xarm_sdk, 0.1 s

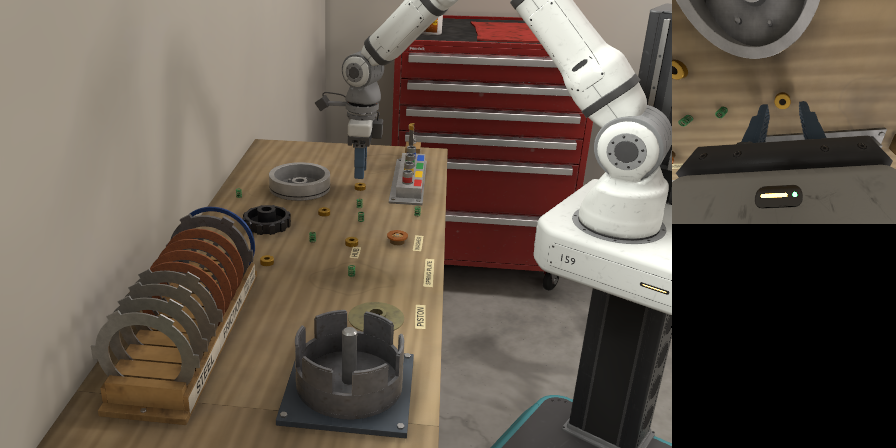R 147 -543 46, 0 -1 -100, -85 -53 0, 39. Base. Camera 1360 407 666, -69 -58 -44, -64 76 0
arm.set_servo_cartesian([147.3, -542.5, 46.1, 180.0, -0.4, -57.7])
arm.set_gripper_position(303)
base.move(0.0, 0.0, 0.0)

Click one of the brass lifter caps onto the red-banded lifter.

arm.set_servo_cartesian([148.2, -542.7, 43.7, 179.9, -0.4, -57.7])
